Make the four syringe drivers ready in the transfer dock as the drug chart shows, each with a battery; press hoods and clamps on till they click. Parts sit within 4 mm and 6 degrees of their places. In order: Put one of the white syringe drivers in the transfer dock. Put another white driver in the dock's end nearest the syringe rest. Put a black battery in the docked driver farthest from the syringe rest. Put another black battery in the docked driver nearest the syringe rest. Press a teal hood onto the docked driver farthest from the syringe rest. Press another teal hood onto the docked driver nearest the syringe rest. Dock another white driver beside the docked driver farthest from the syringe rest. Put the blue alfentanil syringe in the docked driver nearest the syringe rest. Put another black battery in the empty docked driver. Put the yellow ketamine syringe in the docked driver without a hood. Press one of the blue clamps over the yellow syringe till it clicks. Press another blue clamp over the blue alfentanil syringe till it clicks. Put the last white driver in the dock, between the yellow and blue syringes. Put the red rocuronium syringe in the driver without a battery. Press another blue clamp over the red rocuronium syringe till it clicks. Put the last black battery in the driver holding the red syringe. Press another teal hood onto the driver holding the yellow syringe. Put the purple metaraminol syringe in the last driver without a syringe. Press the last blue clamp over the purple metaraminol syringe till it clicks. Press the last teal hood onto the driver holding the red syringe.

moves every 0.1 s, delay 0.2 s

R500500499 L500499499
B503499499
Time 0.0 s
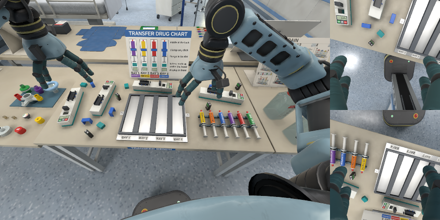C552 R522576327500600500403500476112t519434631i519566631m481566631r481434631e589554308 L415567336500600500597500524112t519566631i519434631m481434631r481566631e388544271

B511498496
B523495492
B534493489
B542491486
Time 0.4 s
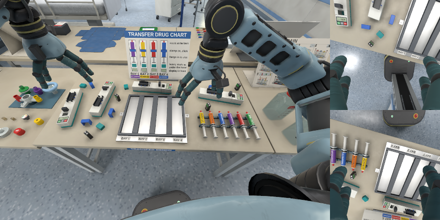C552 R522576328500600500403500476112t519434631i519566631m481566631r481434631e589554311 L415567336500600501597500524112t519566631i519434631m481434631r481566631e389544273

L501501502 B548490484
R501499499 B551489482
B550489483
L501499497 B547490484
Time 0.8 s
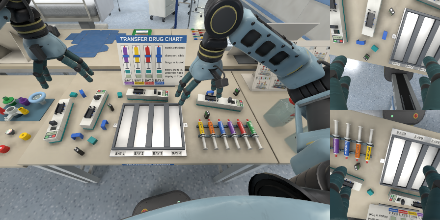C552 R522577327500600500403500476112t519434631i519566631m481566631r481434631e589554308 L415567336500600500597500524112t519566631i519434631m481434631r481566631e389544271

B540492486
B532494489
B521496493
hold
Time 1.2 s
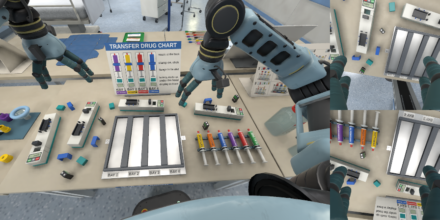C553 R522577326500600500403500476112t519434631i519566631m481566631r481434631e589554307 L415567335500600500597500524112t519566631i519434631m481434631r481566631e388544270

hold
hold
hold
hold
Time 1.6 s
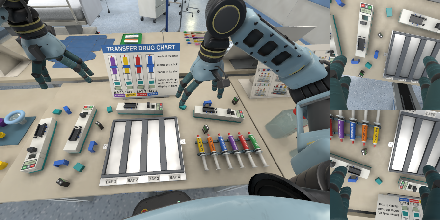C552 R522576327500600500403500476112t519434631i519566631m481566631r481434631e589554309 L415567335500600500597500524112t519566631i519434631m481434631r481566631e388544272

hold
hold
hold
hold
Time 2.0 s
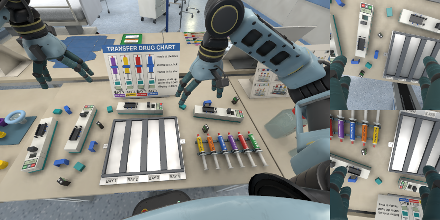C553 R522576327500600500403500476112t519434631i519566631m481566631r481434631e589554308 L415567336500600500597500524112t519566631i519434631m481434631r481566631e388544271

R506505502500499500500t500512500i500488500m500488500r500512500e506498496 L496507499t500488500i500512500m500512500r500488500e498500498
R512512508500497500500e513496491 L492516500500501500500e494499494
R521521514500492500500t500511500i500489500m500489500r500511500e522494484 L485529500500502500500t500489500i500511500m500511500r500489500e489500489
R527527518500487500500t500510499i500490499m500490499r500510499e524495480 L480540499500503500500t500489499i500510499m500510499r500490499e486505485
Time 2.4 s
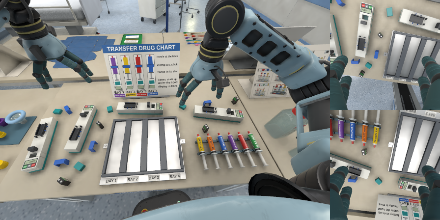C552 R523578328500600500403500475099t519443632i519558632m481558632r481442632e590554308 L414569336500600500597500524100t519557632i519442632m481442632r481558632e388544271

R531531519500481500500t500511500i500490500m500490500r500510500 L475550499500505500500t500489500i500511500m500511500r500489500
R532532520500478500500t500510500i500489500m500489500r500511500 L471557499500507500500t500490500i500511500m500511500r500489500
R532532520501476500500t500504500i500493500m500493500r500507500 L469561499500508500500t500493501i500512501m500512501r500488501
R532532520501475500500t500514499i500478498m500478498r500522498 L468563499501508500500t500497500i500503500m500503500r500497500
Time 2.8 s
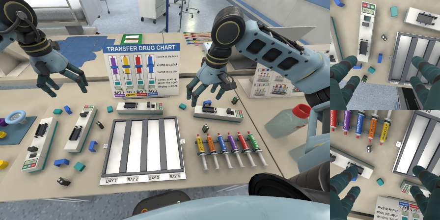C552 R532587334500600499409500459076t519455631i519547631m481547631r481453631e598553302 L408583336500600499598500520076t519545631i519453631m481453631r481547631e383547266

R532532520501474500500t500503500i500496500m500496500r500504500 L468563499501508500500t500491499i500513499m500513499r500487499
R532531519501474500500t500514498i500480497m500480497r500520497 L468563499501508500500t500481497i500527495m500527495r500473495
R531531520501475500500t500495500i500508500m500508500r500492500 L468563499501508500500t500501500i500499500m500499500r500501500
R531531520501475499500 L469562499501508500500
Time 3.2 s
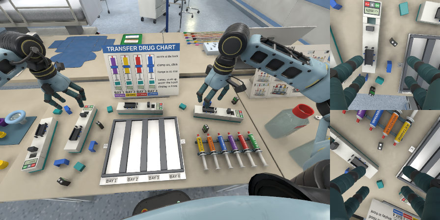C552 R541596340500600499423499436055t519463631i519534631m481534631r481466631e603556296 L398602336500600500599500511052t519535631i519467631m481467631r481534631e380554262

R532532520501475499500 L472559499501507500500t500512501i500484501m500484501r500516501
R532532520501474499500t500496500 L477554499501505501500
R532532520501474500500 L484544499
R531531520501474500500i500501500m500501500 L491533499501502501500
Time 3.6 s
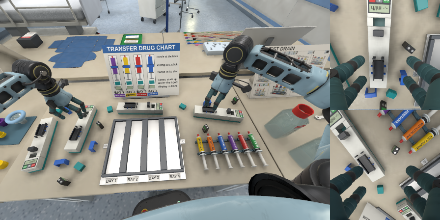C552 R551606347500600499442500418066t519459631i519541631m481541631r481459631e605557293 L389621336501600499600499503066t519541631i519459631m481459631r481541631e380561260

R531531520501475500500 L496521499
R531532519501475500500
R529534518501477500500
R526536516501480500500
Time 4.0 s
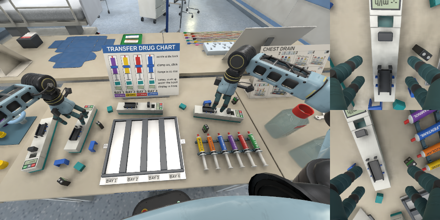C552 R560616353500600499467499406068t519458631i519542631m481542631r481458631e606559291 L387630336500600500600500502068t519542631i519458631m481458631r481542631e380564260

R519534512501485500500
R512530507
R505520503501495500500
R502511501
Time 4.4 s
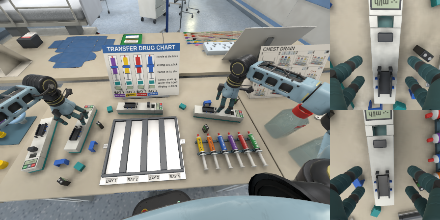C552 R567627358499600499484499401068t519458631i519542631m481542631r481458631e605561292 L387630336500600500600500502068t519542631i519458631m481458631r481542631e380564260

hold
hold
hold
hold
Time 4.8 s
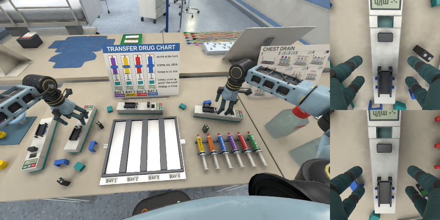C552 R568630358500600500486500401068t519458631i519542631m481542631r481458631e605562292 L387630336500600500600500502068t519542631i519458631m481458631r481542631e380564260

hold
hold
R500499498 L500499498
hold
hold
R499499498
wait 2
R500499499
